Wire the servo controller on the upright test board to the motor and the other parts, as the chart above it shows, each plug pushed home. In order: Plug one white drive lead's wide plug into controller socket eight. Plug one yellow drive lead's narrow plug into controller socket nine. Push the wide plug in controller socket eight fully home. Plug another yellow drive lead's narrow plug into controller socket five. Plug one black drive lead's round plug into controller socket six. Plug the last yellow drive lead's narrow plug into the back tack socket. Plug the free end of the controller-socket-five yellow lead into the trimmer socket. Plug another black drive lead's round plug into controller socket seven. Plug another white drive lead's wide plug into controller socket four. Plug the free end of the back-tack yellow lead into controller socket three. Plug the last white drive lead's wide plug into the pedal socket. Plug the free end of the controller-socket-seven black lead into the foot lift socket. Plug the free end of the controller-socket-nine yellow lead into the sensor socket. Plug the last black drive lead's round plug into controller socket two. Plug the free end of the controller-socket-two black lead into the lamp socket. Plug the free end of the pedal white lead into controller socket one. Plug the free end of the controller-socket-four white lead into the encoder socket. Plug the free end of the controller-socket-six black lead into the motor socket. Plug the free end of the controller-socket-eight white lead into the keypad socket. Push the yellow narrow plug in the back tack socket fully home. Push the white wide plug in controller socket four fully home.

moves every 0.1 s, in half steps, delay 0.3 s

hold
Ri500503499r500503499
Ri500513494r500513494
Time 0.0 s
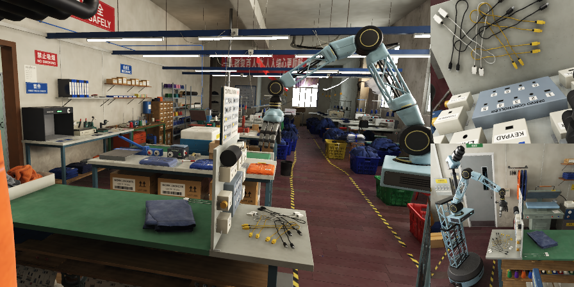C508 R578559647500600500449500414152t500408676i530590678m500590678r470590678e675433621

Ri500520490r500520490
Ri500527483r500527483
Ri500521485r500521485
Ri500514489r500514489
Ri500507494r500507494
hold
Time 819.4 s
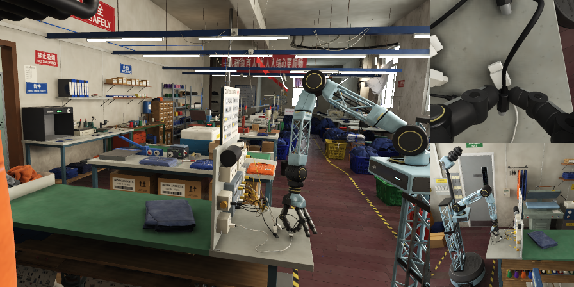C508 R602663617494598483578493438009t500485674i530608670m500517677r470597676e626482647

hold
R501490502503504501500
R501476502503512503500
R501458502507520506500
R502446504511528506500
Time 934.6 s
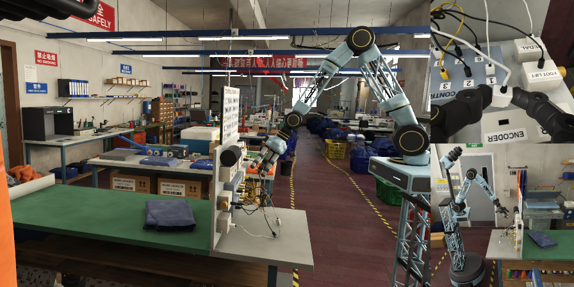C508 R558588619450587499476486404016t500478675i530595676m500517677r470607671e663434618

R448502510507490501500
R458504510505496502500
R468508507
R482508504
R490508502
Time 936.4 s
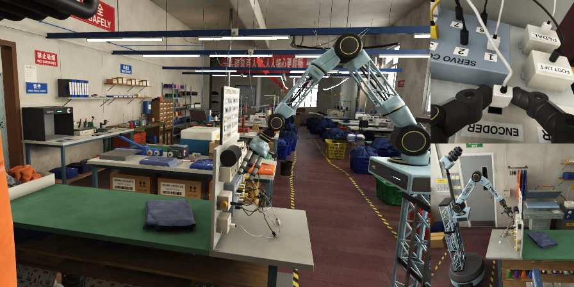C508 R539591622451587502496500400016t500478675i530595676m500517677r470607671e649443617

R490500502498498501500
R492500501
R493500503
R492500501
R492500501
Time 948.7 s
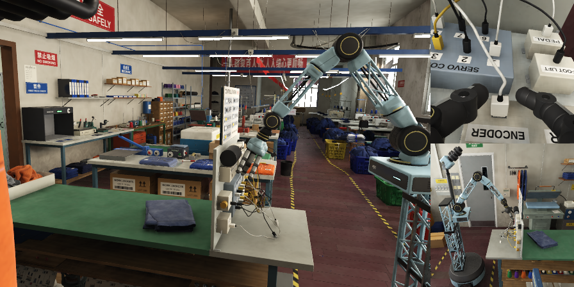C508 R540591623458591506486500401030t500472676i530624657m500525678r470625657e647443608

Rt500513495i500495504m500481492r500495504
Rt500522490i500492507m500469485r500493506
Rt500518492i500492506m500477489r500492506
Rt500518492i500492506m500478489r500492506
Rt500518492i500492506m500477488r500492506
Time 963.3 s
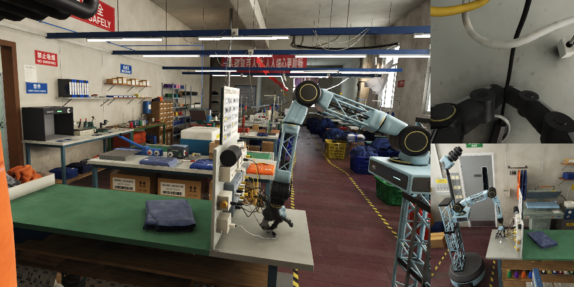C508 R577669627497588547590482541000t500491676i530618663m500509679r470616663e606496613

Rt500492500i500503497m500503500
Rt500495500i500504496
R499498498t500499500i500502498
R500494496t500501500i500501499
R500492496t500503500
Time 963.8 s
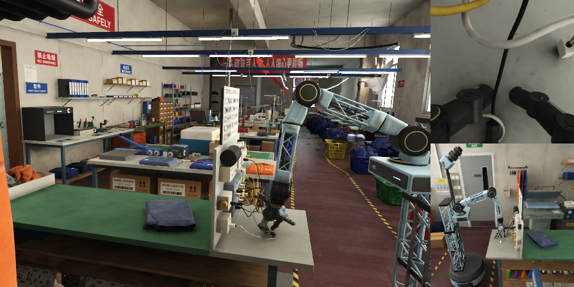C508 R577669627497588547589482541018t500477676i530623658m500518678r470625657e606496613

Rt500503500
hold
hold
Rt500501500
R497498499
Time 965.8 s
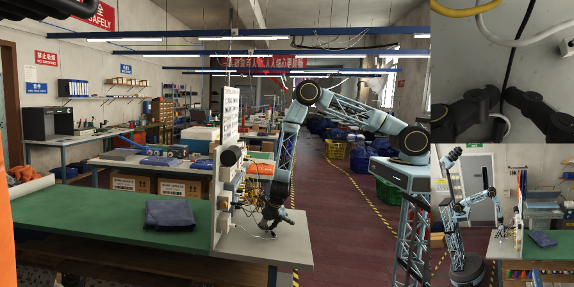C508 R575667626497588547589482541002t500486676i530625657m500512678r470625657e607496612

Rt500504499m500495498
Rt500510496i500496504m500487494r500497503
Rt500515493i500493506m500480490r500493506
Rt500515493i500493506m500477489r500493506
Ri500492506r500492506
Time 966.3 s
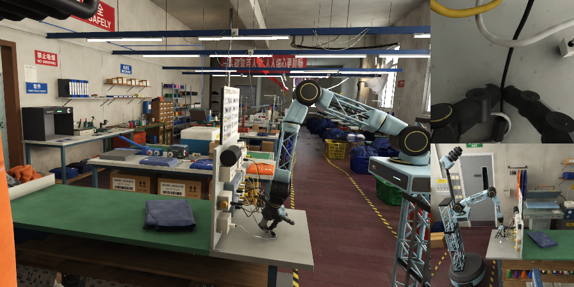C508 R575667626497588547589482541000t500487677i530625657m500510680r470625657e607496612

Ri500492506r500492506
Ri500492506r500492506
Ri500492505r500492505
Ri500492505r500492505
Ri500492505r500493504
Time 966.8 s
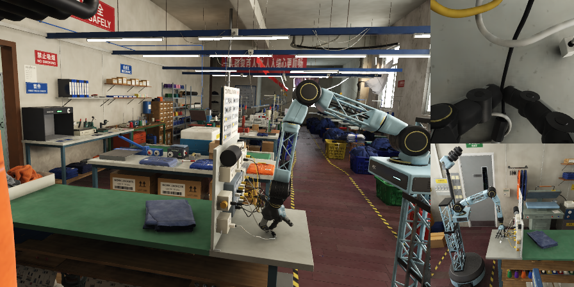C508 R575667626497588547589482541000t500488677i530615665m500509679r470615665e607496612

Rt500516493i500492504m500477489r500493504
R502500504502500499500m500476488r500494503
R500502509i500496502m500475488r500495502
R497502514502498499500i500495502r500496502
R497504519504498498500r500496502
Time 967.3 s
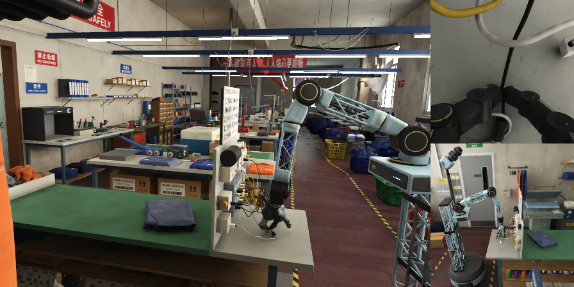C508 R575667626497588547589481541000t500488677i530600674m500509679r470602673e607496612

R498504520r500496501
R498504520504500500500
R503502521504498500500r500499500
R504502520506498499500
R507500521506498499500
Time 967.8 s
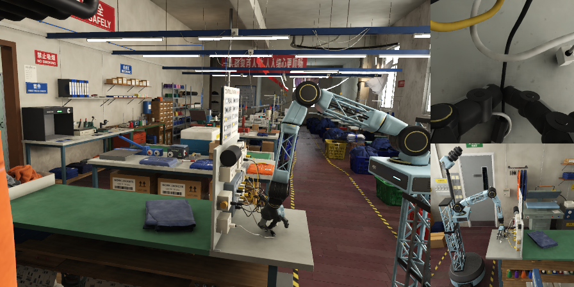C508 R575668630497587549589480541000t500488677i530595676m500509679r470594676e606497613

R508498523507500501500
R509498520
R506498513504498500500
R503500507
hold
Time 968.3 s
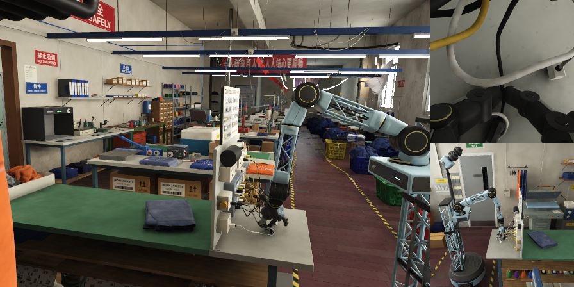C508 R576668636497585553589478541000t500488677i530595676m500509679r470595676e606498613

hold
hold
hold
hold
hold
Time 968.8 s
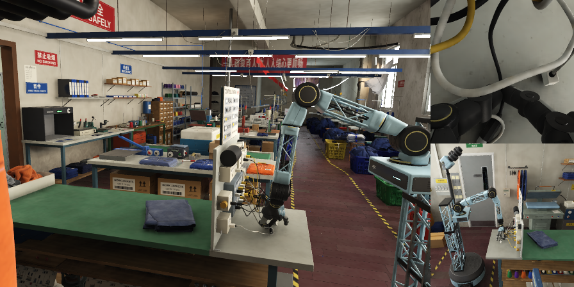C508 R577668638496584555588477541000t500488677i530595676m500509679r470595676e606498612

hold
hold
hold
hold
hold
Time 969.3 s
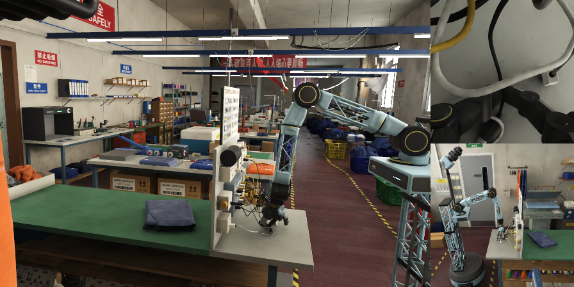C508 R577668637496584555588477541000t500488677i530595676m500509679r470595676e606498612

hold
R503500501500502500500t500518492m500473487
R504498500497506499500m500473486
R509498500493510499500
R510500502491512500500
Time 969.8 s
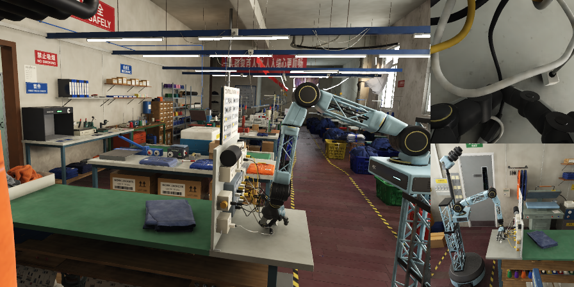C508 R577668637496584555588477541000t500488677i530595676m500509679r470595676e606498612

R512500501491512500500
R511500500491512500500
R511500500491512500500
R510500502491512500500
R511498500491510500500
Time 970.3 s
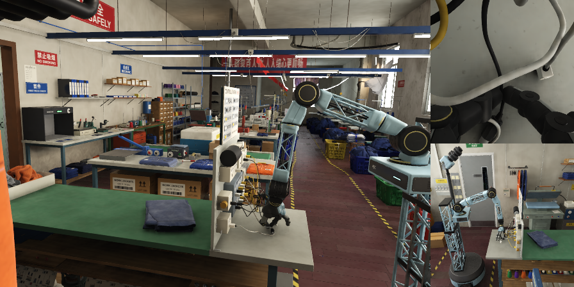C508 R579668638501586550591479535000t500488677i530595676m500509679r470595676e607497617

R512498501491512500500
R512500501491512500500
R510500502491512500500
R512500501491510500500
R512500501491510500500
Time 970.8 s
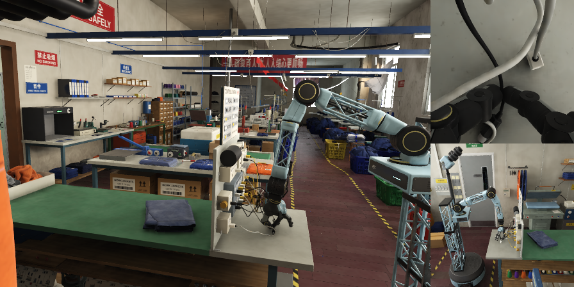C508 R582668637506590543595481526000t500489677i530595676m500509679r470595676e609495624

R512500503491510500500
R512500503494510501500
R512500501494510501500
R512500501492510501500
R512500503492510501500
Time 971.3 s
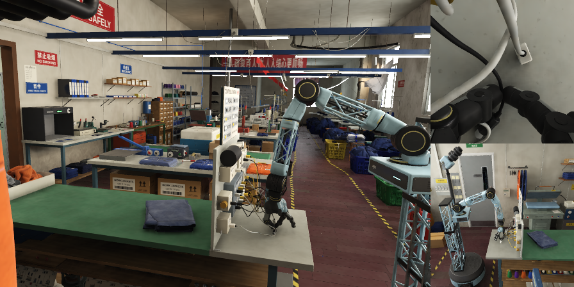C508 R585668638510593534597483517000t500489677i530595676m500509679r470595676e613494632

R512500503494508501500
R512500501494508501500
R512500503492510501500
R512500503492510501500
R511500504493508503500
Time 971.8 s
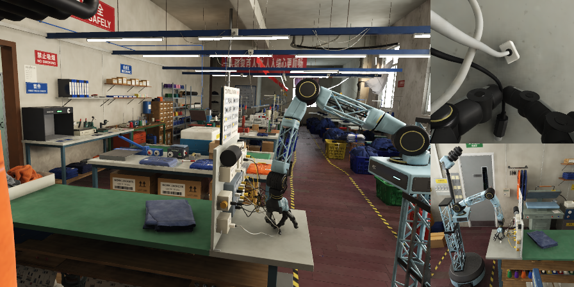C508 R588668638512595528598485509000t500489677i530595676m500509679r470595676e615493638

R510500502493508503500
R512500503495510502500
R512500503494510501500
R512500501492508501500
R512500503493508503500
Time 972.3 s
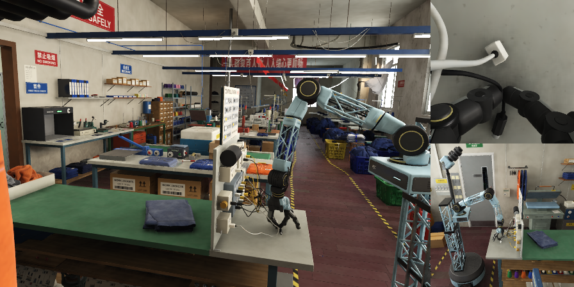C508 R591668639512597520599487502000t500489677i530595676m500509679r470595676e619492644

R512500503495508502500
R507500501496506502500
hold
hold
hold
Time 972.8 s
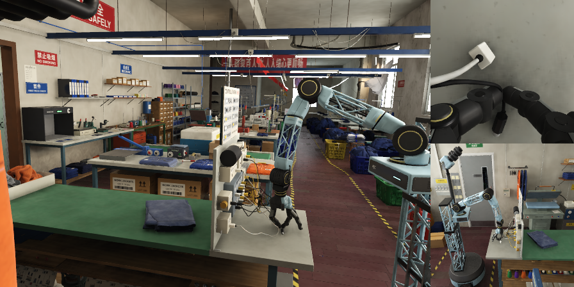C508 R594668639512598514599489495000t500489677i530595676m500509679r470595676e621491649

hold
hold
hold
Rm500472486
R503496497500494500500t500519491m500471485
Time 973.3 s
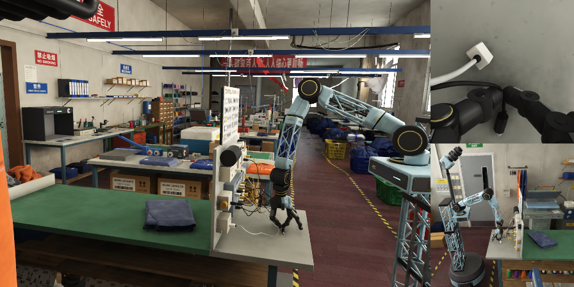C508 R595668639512598514599489494000t500489677i530595676m500509679r470595676e622491649

R507494495498486501500
R508492494498480501500m500471484
R508494494500480500500
R508494492500480500500
R508494492499480498500
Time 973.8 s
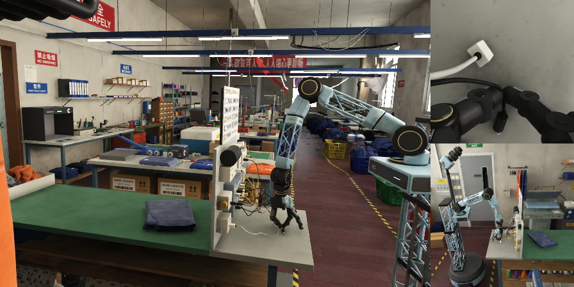C508 R595667639510598514599490501000t500489677i530595676m500509679r470595676e622490648

R508492494499480498500
R508492494500480500500
R508492494500480500500
R510494493500482500500
R508496494500482500500
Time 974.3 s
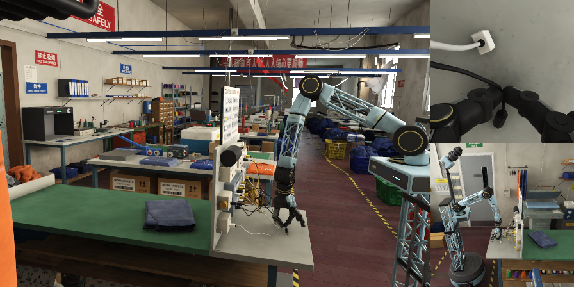C508 R597665637508598515597489520000t500489676i530595676m500509679r470595676e622487646

R508494494500482500500
R510494493500480500500
R510494493500480500500
R508494494500482500500
R508496494500482500500
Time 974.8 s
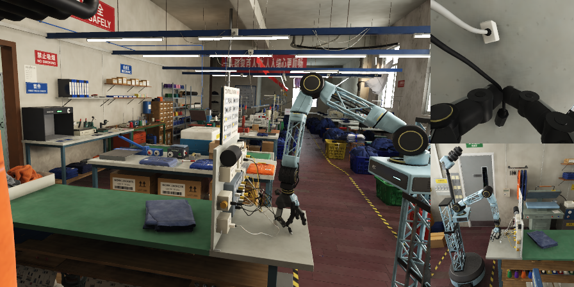C508 R599664636505598517592489537000t500489676i530595676m500508679r470595676e622484643

R511496495500482500500
R511494495500482500500
R510494493500482500500
R510496493500482500500
R508496494500482500500
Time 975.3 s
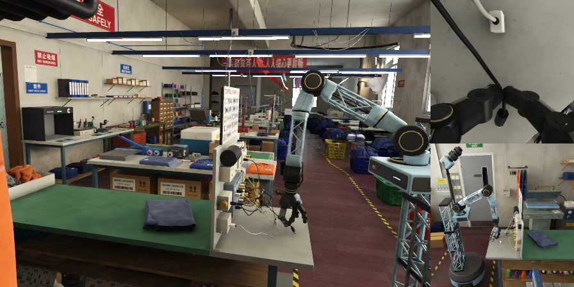C508 R602663634502598517585489551000t500489676i530595676m500508679r470595676e623482641

R509494496500484500500
R511496495500486500500
R511496495500488500500
R510498493500490500500
R510498493500492500500
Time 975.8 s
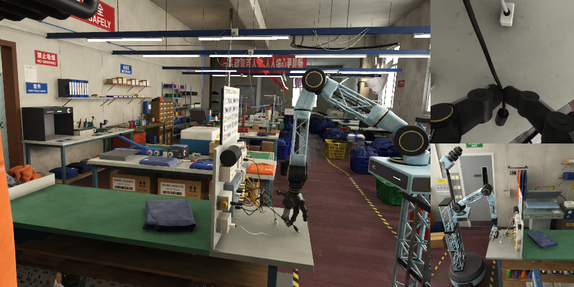C508 R604661633499598517575489565000t500490676i530595676m500508679r470595676e623480639

R511498495499492498500
R511498495499494498500
R510498493500496500500
R511498495500496500500
R511498495500496500500
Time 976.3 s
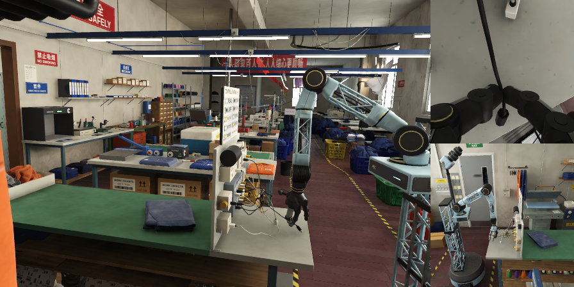C508 R607660631498599517568489572000t500490676i530595676m500508679r470595676e624479639

R511498495500496500500
R511498495500496500500
R511498495500494500500
R511498495
R511498495500496500500
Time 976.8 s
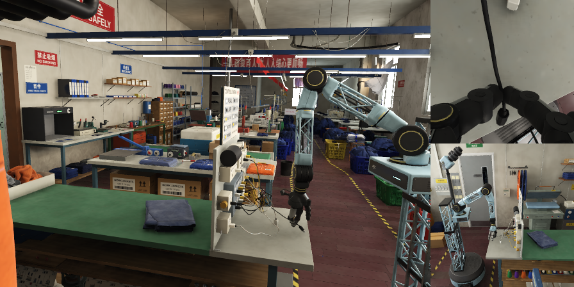C508 R610660630497599517566489574000t500490676i530595676m500508679r470595676e624479640

R510498493500496500500
R510498493500494500500
R511498495
R513498494500496500500
R511498495500496500500
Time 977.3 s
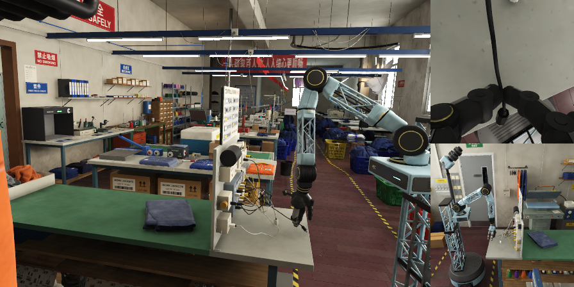C508 R612659628496598517562489577000t500490676i530595676m500508679r470595676e625478641

R510498493500496500500
R510498493500496500500
R511498495500494500500
R511498495
R511498495500496500500
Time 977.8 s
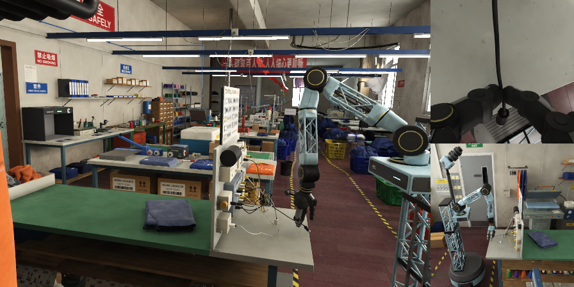C508 R615659627496598517560489580000t500490676i530595676m500508679r470595676e626478642

R511498495500496500500
R511498495500496500500
R508498494500496500500
R505500496
hold
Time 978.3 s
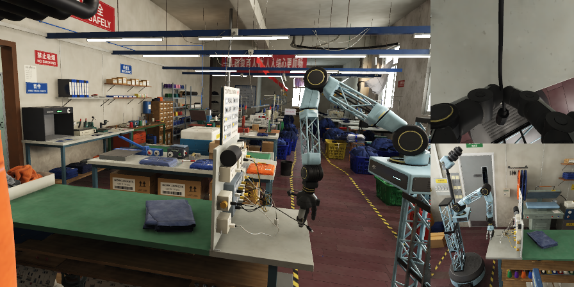C508 R618658626495598517556489582000t500490676i530595676m500508679r470595676e626478644

hold
hold
hold
R502500499m500471485
R505500498499500498500t500518491m500472485
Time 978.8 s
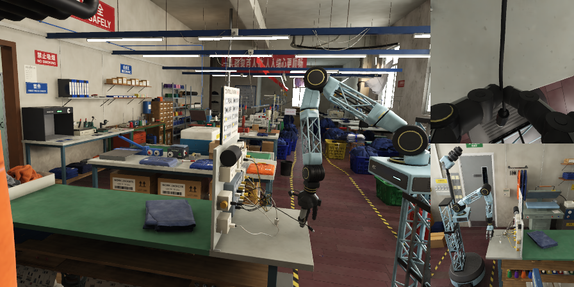C508 R619658625494598517555489583000t500490676i530595676m500508679r470595676e627478644

R509502496m500472486
R511502495m500473486
R512502497t500517492
R512502497
R511504495497498499500
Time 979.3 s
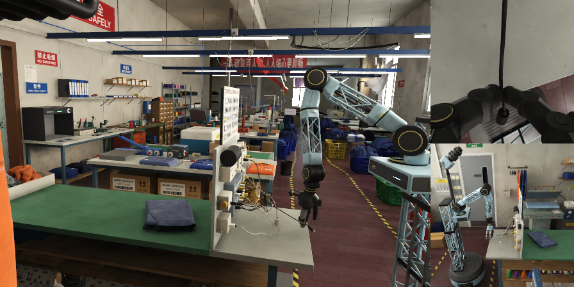C508 R620659625495599516555489583000t500490676i530595676m500508679r470595676e626479644

R513504494
R514502496
R514502496
R514504496
R514504496499500498500
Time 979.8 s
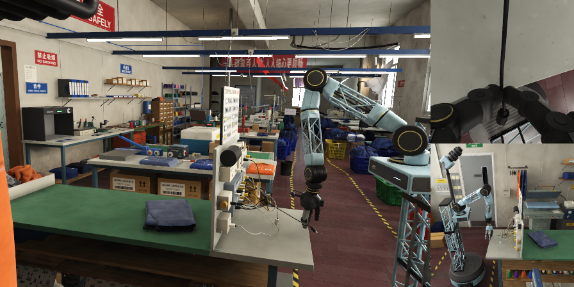C508 R622659624495599515554490584000t500490676i530595676m500508679r470595676e627480646

R513502494
R513502494
R513504494
R513504494
R513502494499500498500
